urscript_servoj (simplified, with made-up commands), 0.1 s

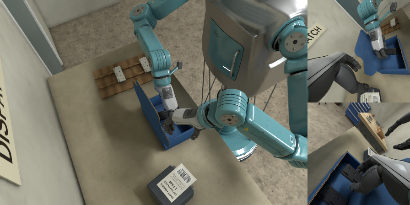R joints 77 11 -80 97 62 -63 0, 447 90 101, 12 -7 -99, 17 98 -5, 34, tips 15 23 124, 21 71 125, 5 72 125. L joints 49 53 -20 122 74 -85 -6, 474 246 227, 13 3 -99, -65 76 -6, 53, tips 15 -13 124, 21 -80 126, 4 -81 125. Torso joints 282. Base. Camera 654 541 902, -19 -54 -82, -89 45 -9
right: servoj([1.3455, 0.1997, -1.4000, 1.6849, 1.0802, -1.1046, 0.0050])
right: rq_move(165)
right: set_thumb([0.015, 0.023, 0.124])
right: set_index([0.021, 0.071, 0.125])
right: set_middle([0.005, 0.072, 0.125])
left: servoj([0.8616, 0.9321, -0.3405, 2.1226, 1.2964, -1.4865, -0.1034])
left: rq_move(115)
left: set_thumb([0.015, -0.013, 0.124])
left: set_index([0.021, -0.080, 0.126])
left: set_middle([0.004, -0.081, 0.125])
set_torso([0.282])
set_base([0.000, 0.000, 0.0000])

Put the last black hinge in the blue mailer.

right: servoj([1.3527, 0.1516, -1.4045, 1.6280, 1.1037, -1.0946, -0.0532])
right: rq_move(204)
right: set_thumb([0.016, 0.032, 0.123])
right: set_index([0.021, 0.065, 0.124])
right: set_middle([0.005, 0.068, 0.123])
left: servoj([0.8604, 0.9322, -0.3396, 2.1226, 1.2972, -1.4855, -0.1038])
left: set_thumb([0.015, -0.012, 0.124])
left: set_index([0.021, -0.079, 0.126])
